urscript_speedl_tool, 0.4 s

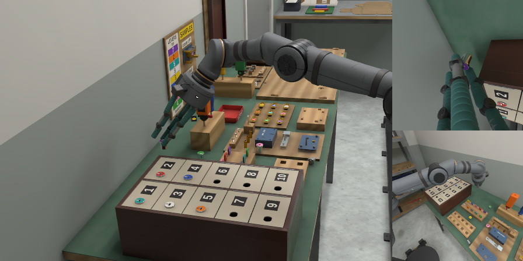R -137 595 1279, -62 78 -8, 78 62 9, 28. Base. Camera 755, -3 41 91, 100 6 0

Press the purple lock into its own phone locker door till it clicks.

speedl(in_tool([-0.232, 0.039, -0.111, 0.00, -0.69, -0.90]), a=5)
rq_move(203)
set_base([0.000, 0.000, 0.000])
